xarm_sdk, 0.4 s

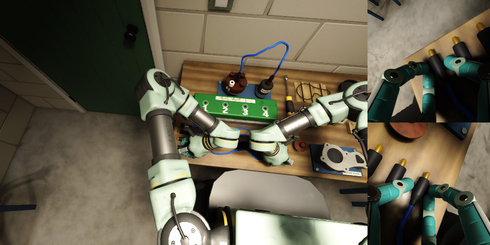R 302 -156 17, -7 -63 -77, -99 -1 10, 17, tips 0 -32 146, 7 4 146, -7 4 147. L 299 259 17, -8 63 -77, 100 1 -10, 17, tips 0 33 146, 8 -4 147, -7 -4 146. Base. Camera 111 225 796, 38 5 -93, 11 -99 -1
right.set_servo_cartesian([302.3, -156.4, 17.3, 172.6, -38.8, -84.9])
right.set_gripper_position(99)
right.move_thumb(0.0, -32.3, 146.3)
right.move_index(7.3, 3.6, 146.4)
right.move_middle(-7.2, 4.3, 146.5)
left.set_servo_cartesian([299.4, 259.3, 16.9, -172.9, -38.9, 86.1])
left.set_gripper_position(102)
left.move_thumb(0.0, 32.9, 145.7)
left.move_index(7.7, -4.1, 146.8)
left.move_middle(-7.0, -4.2, 146.3)
base.move(0.0, 0.0, 0.0)

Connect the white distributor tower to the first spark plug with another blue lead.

right.set_servo_cartesian([301.8, -157.2, 14.8, 172.1, -38.6, -84.6])
right.set_gripper_position(0)
right.move_thumb(0.0, -27.1, 146.4)
right.move_index(3.3, 1.6, 146.4)
right.move_middle(-3.2, 2.3, 146.5)
left.set_servo_cartesian([299.2, 259.0, 15.8, -172.5, -38.8, 85.8])
left.set_gripper_position(2)
left.move_thumb(0.0, 28.7, 147.1)
left.move_index(3.7, -2.1, 146.9)
left.move_middle(-3.9, -2.2, 146.2)
base.move(0.1, 0.0, 0.0)
